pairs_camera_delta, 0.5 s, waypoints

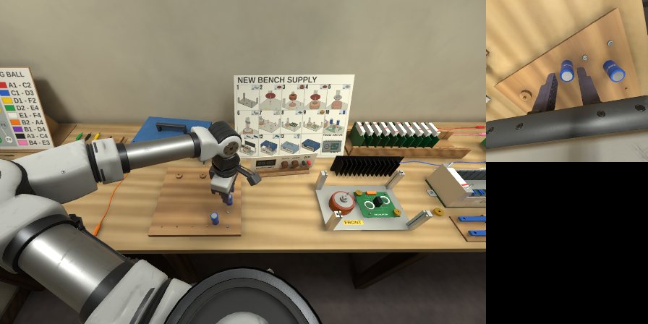R -44 98 644, 0 67 75, -30 71 -64, 32. Base. Head 0 48. Camera 609, 0 -67 -74

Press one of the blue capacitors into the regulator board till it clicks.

position x=+0 y=+17 z=+20 rotation rx=+0.0 ry=+0.0 rz=+0.0 grip=-32 | base forward=+0 left=+0 turn_left=+0.0
